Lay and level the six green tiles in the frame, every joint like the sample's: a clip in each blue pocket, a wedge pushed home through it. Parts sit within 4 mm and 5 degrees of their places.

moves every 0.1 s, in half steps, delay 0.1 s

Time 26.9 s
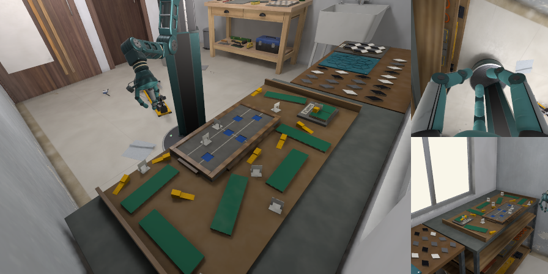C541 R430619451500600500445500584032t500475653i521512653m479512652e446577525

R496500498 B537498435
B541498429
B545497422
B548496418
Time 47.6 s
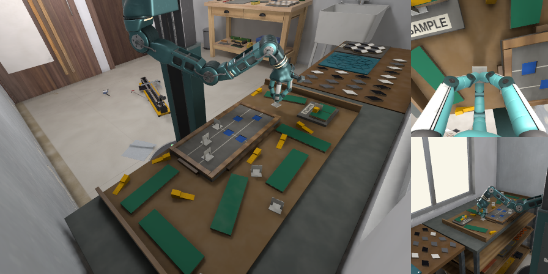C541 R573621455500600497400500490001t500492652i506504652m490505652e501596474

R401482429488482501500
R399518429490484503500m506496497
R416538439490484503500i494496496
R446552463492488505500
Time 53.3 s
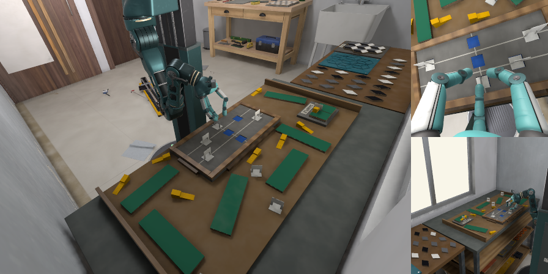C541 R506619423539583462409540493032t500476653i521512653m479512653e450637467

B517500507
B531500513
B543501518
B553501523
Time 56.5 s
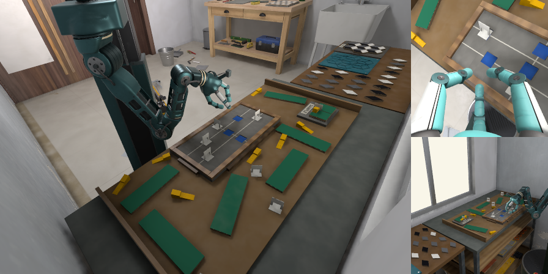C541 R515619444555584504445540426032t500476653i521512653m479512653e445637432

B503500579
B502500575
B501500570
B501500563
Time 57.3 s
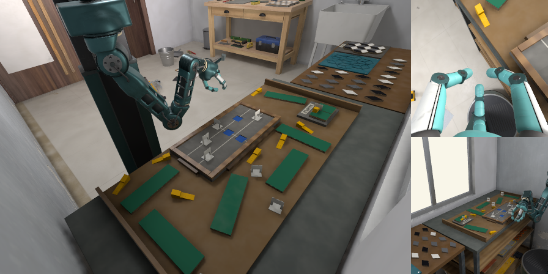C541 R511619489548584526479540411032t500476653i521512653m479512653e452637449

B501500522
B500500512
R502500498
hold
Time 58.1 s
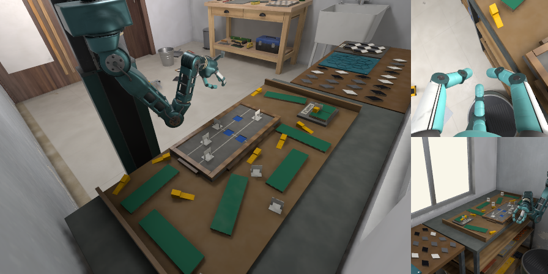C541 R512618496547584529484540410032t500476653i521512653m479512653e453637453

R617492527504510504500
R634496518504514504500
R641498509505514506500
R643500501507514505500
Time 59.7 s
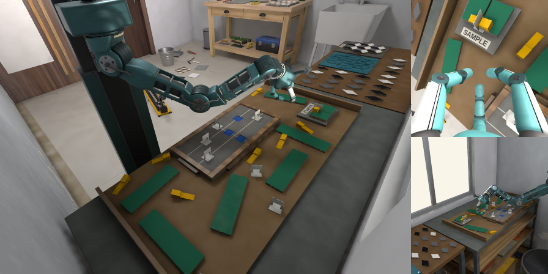C541 R581617444540589520436543436032t500476653i521512653m479512653e489603430

R477500360505520508500
R469498360505520508500
R461500363505522508500
R453500366505522508500
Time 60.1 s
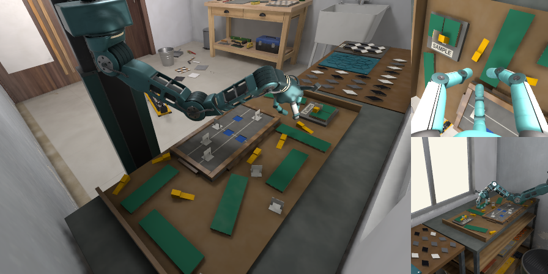C541 R576617415538591518425542448032t500476653i521512653m479512653e486603416

R446500368503522508500
R438500371503522508500
R430500376505524508500
R426500378505524508500
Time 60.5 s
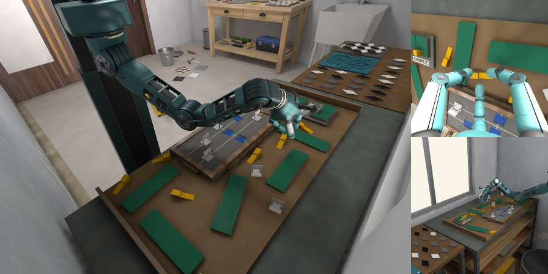C541 R565617388536592515416539462032t500476653i521512653m479512653e480603403

R423500381505526508500
R421500381505528510500
R417500383505528510500
R415498385505530508500
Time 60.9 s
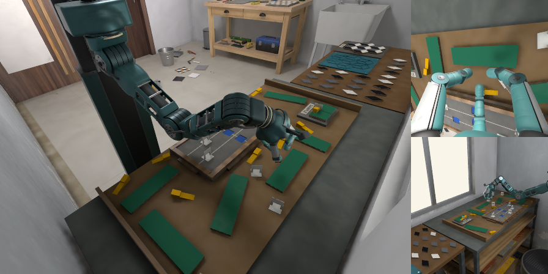C541 R549617363534593512409535480032t500476653i521512653m479512653e472604391

R411500388505532508500
R409500390505534510500
R410498392505536510500
R408498392503538510500
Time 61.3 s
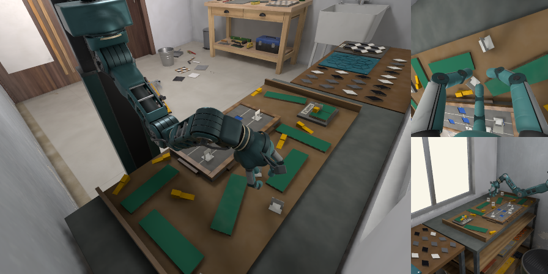C541 R533617343531595509405531500032t500476653i521512653m479512653e462603380

R406500392503542510500
R406500394505546510500
R408498394505550508500
R412498392503554508500
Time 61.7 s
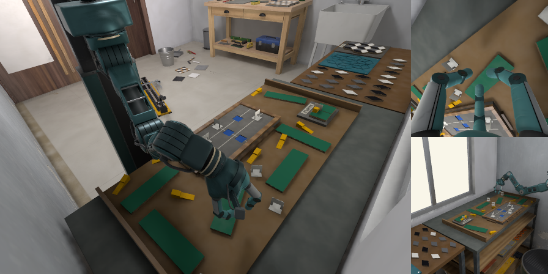C541 R511617318526596503409524533032t500476653i521512653m479512653e453600372

R417500387503556508500
R433500386503554508500
R451502388501550506500
R470508414498538504500
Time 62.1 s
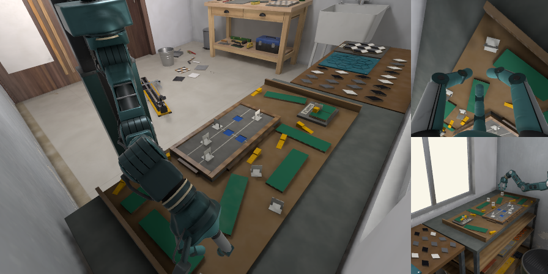C541 R495617294521598497427518566032t500476653i521512653m479512653e446592364

R483516445498524502500
R494514476498512502500
hold
hold
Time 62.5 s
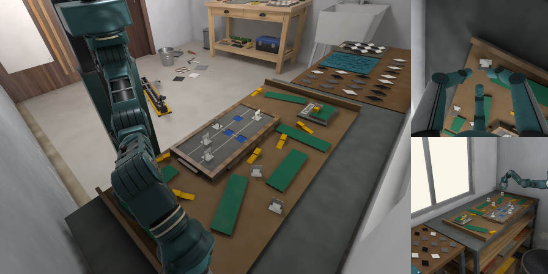C541 R491619284519598494438517577032t500476653i521512653m479512653e445582361

hold
hold
hold
R502500500
hold
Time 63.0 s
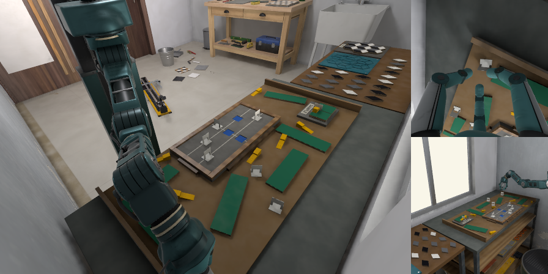C541 R491619284518598493438517577032t500476653i521512653m479512653e446582361

R502500500
hold
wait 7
R496512500500502500500t500506500i495497500m505497500
R494526499
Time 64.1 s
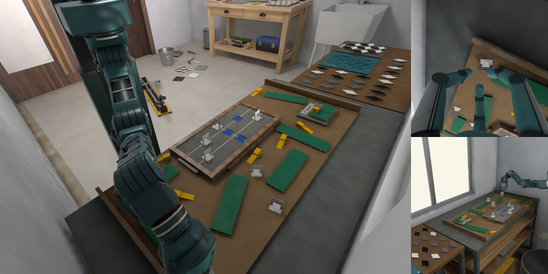C541 R492619284518598493438517577032t500476653i521512653m479512653e446582361

R494538499500502500500t500506500i495497500m505497500
R496538498t500506500i495497500m505497500
R498536500t500506500i495497500m505497500
R498530500t500506500i495497500m505497500
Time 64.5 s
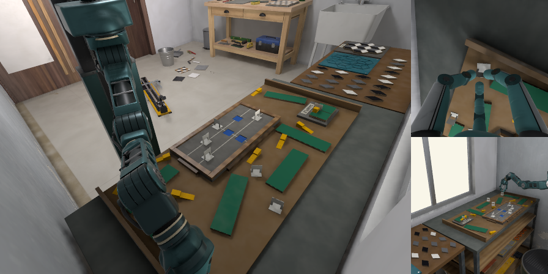C541 R491627284518598493439517577016t500484653i515509653m486508653e445586362

R500518500t500506500i495497500m505497500
Rt500506500i495497500m505497500
Rt500506499i495497499m505497499
Rt500501499i494497499m501499499
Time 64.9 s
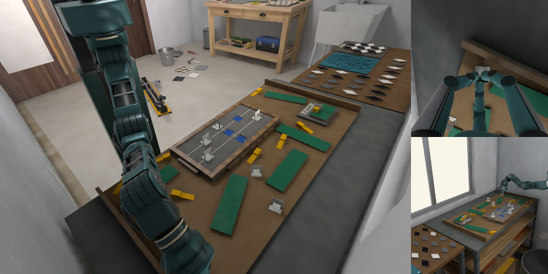C541 R490630284518598493439517577005t500490653i510506653m490506653e445587362

Rt500504498i496498498m505497497
Rt500507497i493496496m509495495
Rt500510495i490494493m513492492
Rm514492492
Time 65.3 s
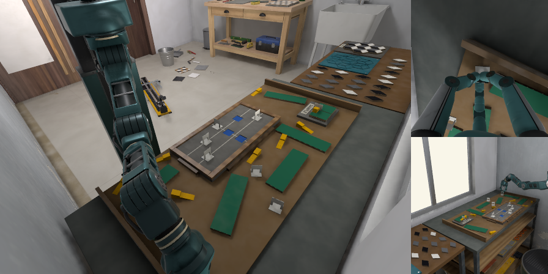C541 R491630284518598493439517577001t500493653i507504653m491505653e445587362

Rt500509495
Rm513492493
R500498500t500508496m512493493
R500484502496488500500t500507496i492496495m511493494
R500468502490474501500t500507497i493496496m510494494
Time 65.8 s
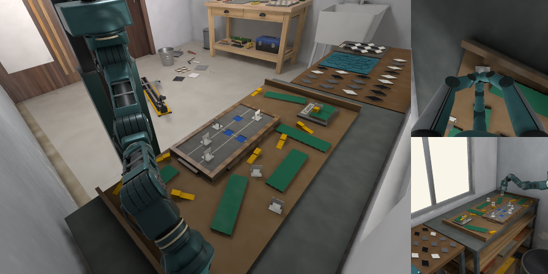C541 R491630284518598493438517577000t500493652i507504652m491505653e445587362

R500456504482456502500t500506497i493497496
R503450506480442504500i493497496m509494495
R505448514478434506500i493497497m509494495
R510448519481430508500i494497497m509494495
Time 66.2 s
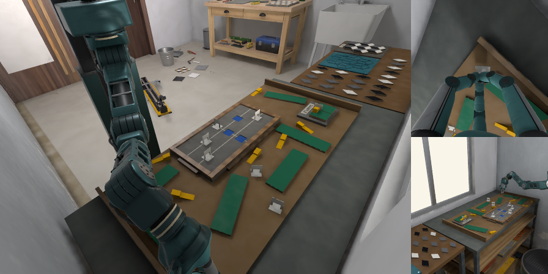C541 R491620285520597487416523550001t500493653i507504652m491505653e443587361

R517462531481428512500m509494495
R522472540481426512500
R526486546481428512500
R530494543479428510500t499505497i494498496m509494495
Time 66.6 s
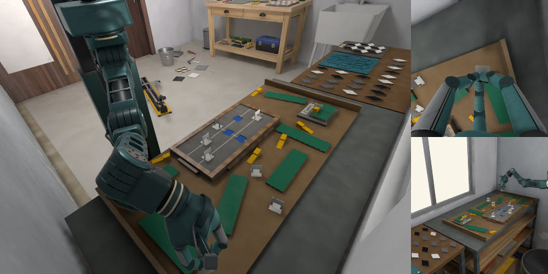C541 R494613292520597483402520499001t500493653i507504653m491505653e443581360

R534498539475430510500i494498496m509494495
R535500535473432511500i494498497m509494495
R539500531471432509500i494498497m509494495
R541500528469432509500
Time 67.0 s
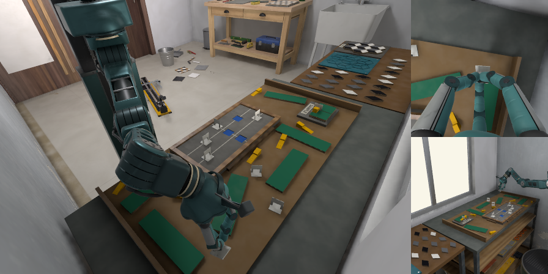C541 R502613299523594476414508450001t500493652i507504652m491505653e447581361

R544500524467434511500i494498497m509494495
R548502520463434511500i494498497m509494495
R554504517461436512500i494498497
R556504515457440510500i494498498m509494495
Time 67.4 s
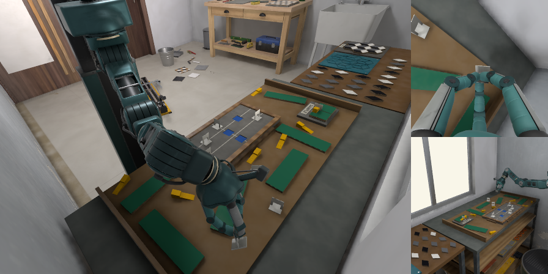C541 R511613303530589465447485417001t500493652i507504652m491505653e454579364

R555502513453442508500t499505498i494498498m509494495
R554504515449444509500i494498497m509494494
R548504522446448507500i494498497m509494495
R545504528444452507500t499506497i494498497m509494495
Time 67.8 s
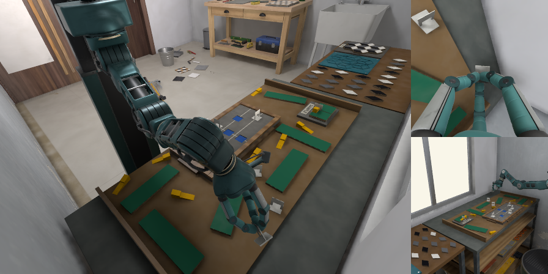C541 R523613306542577451484453413001t500493653i507504653m491505653e460583369

R542502536443454511500t499506497i494499497m509494495
R542502540443454515500t499506497i494499497m509493495
R542502546446454523500t499505497i494499497m509493494
R545502548451454531500t499505497i494499497m509493494
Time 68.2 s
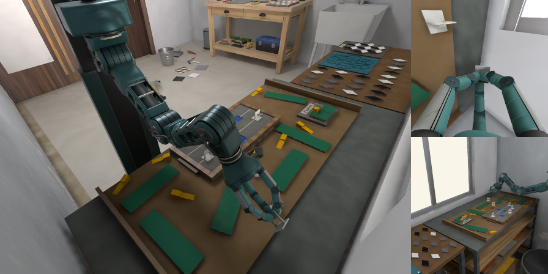C541 R532613313555559440516423439001t500493653i507504652m491505653e465598379

R547500550453454536500t499505497i494499497m509493494
R547500550458454540500t499505498i495499498m509493495
R547500550464454547500t499505498i495499498m509493495
R545498548473456553500t499505498i495499498m509493495
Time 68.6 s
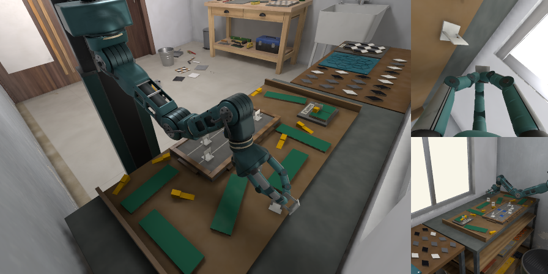C541 R541613324560554441552418476001t500493652i507504652m491505653e471602388

R542496546481456556500t499505497i494499497m509493494
R538496547487456557500t499505497i494499497m509493494
R535496549493454559500t499505497i494499497m509493494
R527496554495452559500t499505498i495499498m509493495
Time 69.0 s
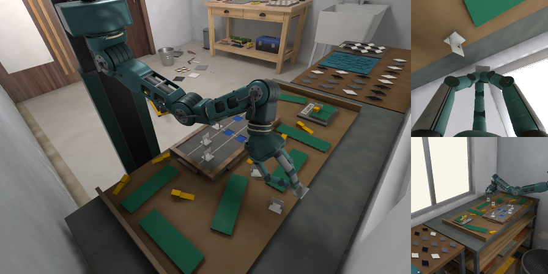C541 R549613334552570452582444508001t500493652i507504652m491505653e482592394

R517496559495448555500t499505498i495499498m509493495
R508498566493446551500t499505498i495499498m509493495
R500500570494444549500t499505497i494499497m509493494
R495500575496442549500t499505497i494499497m509493494
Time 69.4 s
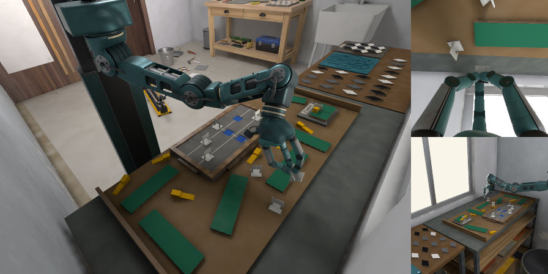C541 R552613345539584464589475537001t500493653i508504653m491505653e489580400

R489500575498440546500t499505497i494499497m509493494
R487500574500440544500t499505498i495499498m509493495
R485500574502438542500t499505498i495499498m509493495
R485500574502434538500t499505498i495499498m509493495
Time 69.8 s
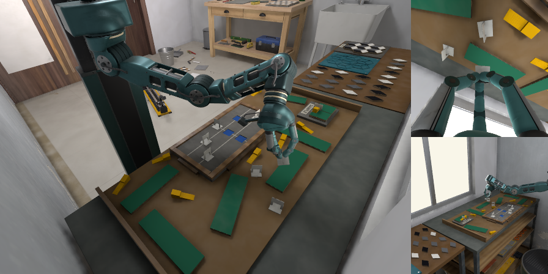C541 R550613362520595476565505575001t500493652i507504652m491505653e492584409

R483502572501432536500t499505497i494499497m509493494
R482500570503432532500t499505497i494499497m509493494
R486500566503434528500t499505497i494499497m509493494
R489500559502438524500t499505498i495500498m509493495
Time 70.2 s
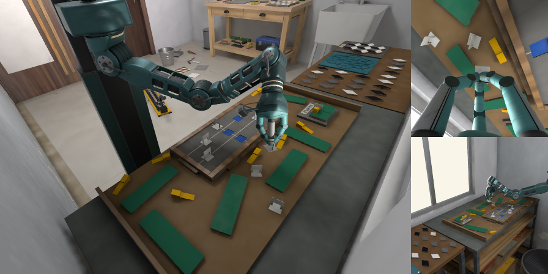C541 R546613377506598484521515597001t500493652i507504652m491505653e492592417

R494502547502448520500t499505498i495500498m509493495
R497500532503462514500t499505498i495500498m509493495
R497500516503478508500t499505497i495500497m509492494
R499500506t499505497i494500497m509492494
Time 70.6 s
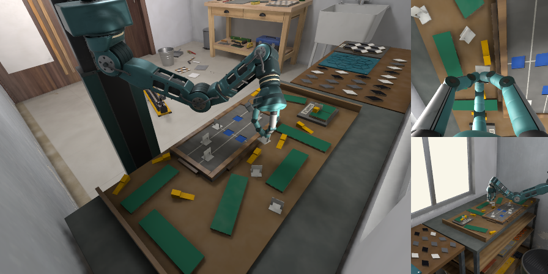C541 R545614386499599486486514598001t500493653i508504652m491505653e491597422

Rt499505498i494500498m509492494
Rt499505498i494500498m509492494
Rt499505498i494500498m509492494
R500492500t499505497i494500498m509492494e500490500
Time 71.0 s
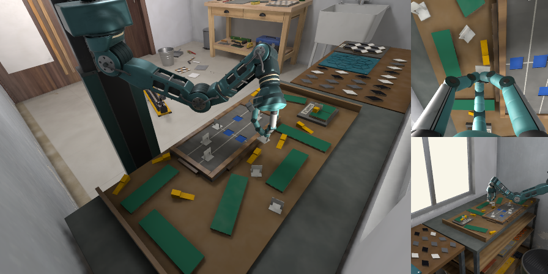C541 R544614386499599486484513598001t500493653i508504652m491505653e490598422

R500476500t499505497i494500498m509492494e500476500
R500460500t499505497i494500497m509492494e502460500
R500448500t499505498i494500498m509492495e502452500
R500446500t499505498i495500498m509492494e502450500
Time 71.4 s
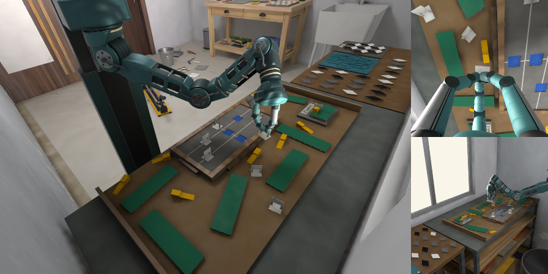C541 R545609386499599486485513598001t500493652i508504652m491505653e491593422

R500450500t499505498i495500498m509492494e502452500
R500458500i494500498m509492494e500456500
R500456500t499505497i494500497m509492494e500456500
R500458500t499505497i494500497m509492494e500458500
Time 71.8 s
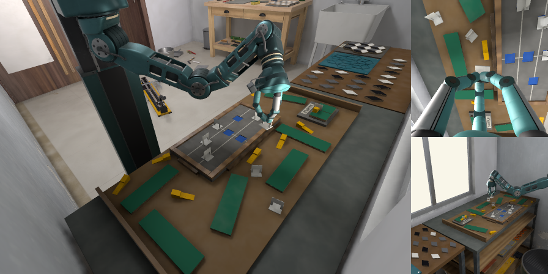C541 R545598386498599486485513598001t500493653i508504653m491505653e491583422

R498458500t499505497i494500497m509492494e500458500
R498462500t499505498i495500498m509492494e498460500
R500474500t499505498i495500498m509492494e496468500
R500490500t499505498i495500498m509492494
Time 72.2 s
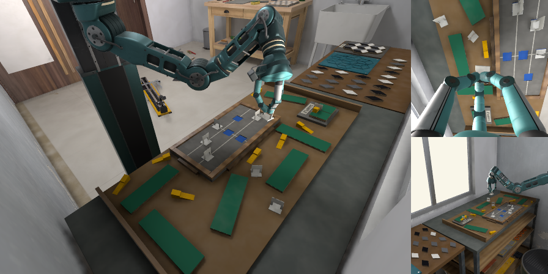C541 R544589386499599486485513598001t500493652i508504652m491505653e491575422

Rt499505497i494500498m509492494
Rt499505497i494500498m509492494
Rt499505498i494500498m509492494
Rt499505498i494500498m509492494
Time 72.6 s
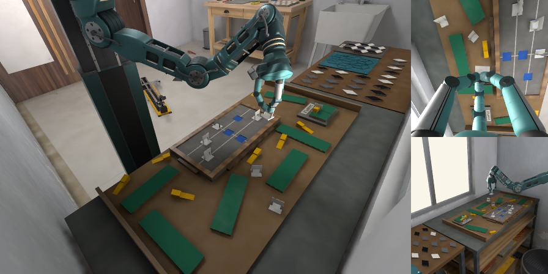C541 R545589386499599486485513598001t500493652i508504652m491505653e490573422

R494500505t499505498i494500498m509492494
R482508518500498500500t499505497i494500497m509492494
R469520537500496500500t499505497i494500497m509492494
R469536559500492500500t499505497i494500497m509492494
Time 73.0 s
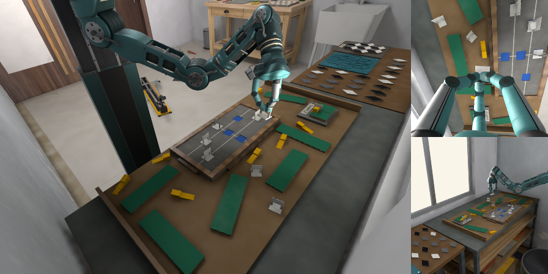C541 R542590389499599486484513598001t500493652i508504652m491505653e490575423

R473550575500490502500t499505498i495500498m509492494
R472562585500488502500t499505498i495500498m509492494
R461570582500488502500t499505498i495500498m509492494
R444580563500490500500t499505497i494500498m509492494
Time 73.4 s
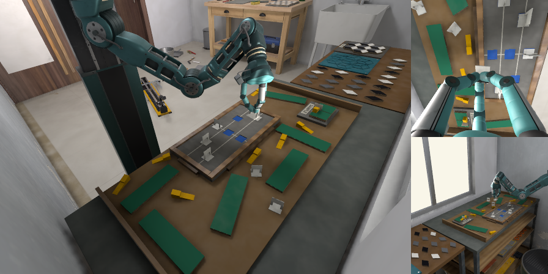C541 R536601404500599486476514596001t500493653i508504652m491505653e483587431

R428582543500494500500t499505497i494500498m509492494
R422576527500494500500t499505497i494500498m509492494
R430566521t499505498i494500498m509492494
R445554515500496502500t499505498i494500498m509492494
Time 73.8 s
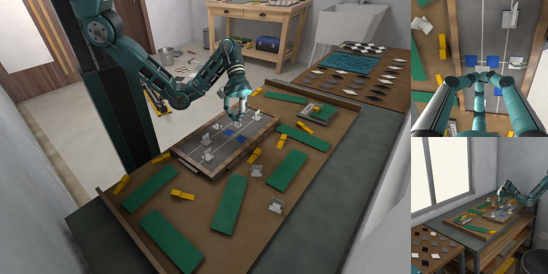C541 R522617412501599485471514595001t500493652i508504653m491505653e468603438

R463538509t499505498i494500498m509492494
R482518504t499505497i494500497m509492494
Rt499505497i494500497m509492494
R500500500t499505497i494500497m509492494
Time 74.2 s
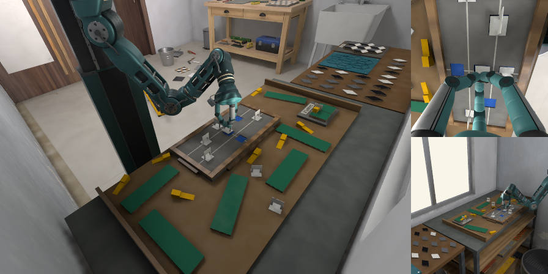C541 R515623414500599485470514594001t500493652i507504652m491505653e458610439

Rt499505498i495500498m509492494
Rt499505498i495500498m509492494
Rt499505498i495500498m509492494
Rt499505498i494500498m509492494
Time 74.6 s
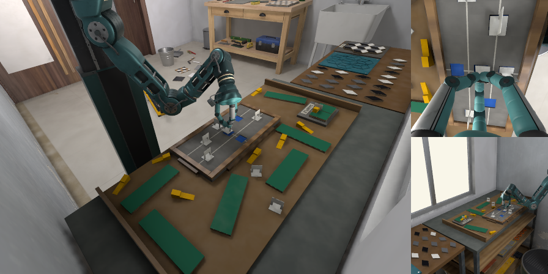C541 R515623414500599486470514594001t500493653i508504652m491505653e458610439

Rt499505497i494500498m509492494
Rt499505497i494500498m509492494
Rt499505497i494500497m509492494
Rt499505498i494500498m509492494
Rt499505498i494500498m509492494
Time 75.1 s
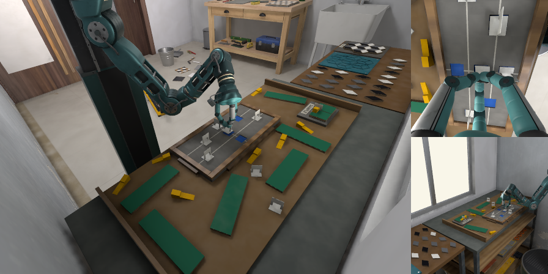C541 R515623414500599486470514594001t500493652i508504652m491505653e458610439

Rt499505498i494500498m509492494
Rt499505497i494500497m509492494
Rt499505497i494500497m509492494
Rt499505497i494500497m509492494
